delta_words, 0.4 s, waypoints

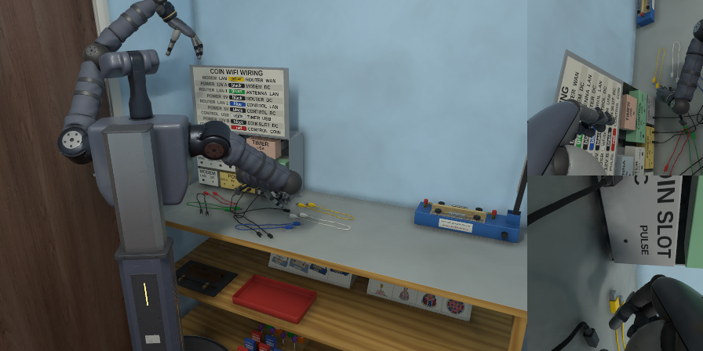R 59 801 1793, 62 71 -34, 48 0 88, 12, tips 15 28 124, 15 67 126, 7 43 74, -10 40 66, -22 39 59. L -313 149 1768, -17 97 15, -98 -15 -15, 96, tips 15 12 123, 21 -106 124, 4 -106 125, -13 -107 122, -28 -104 102. Base. Camera 1599, -1 35 94, 100 3 0

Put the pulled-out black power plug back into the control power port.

R right 6 down 23 near 2 tipaway 0 close 1t500500500i500500500m500500500r500500500l500500500 L right 0t500500500i500500500m500500500 B500500500
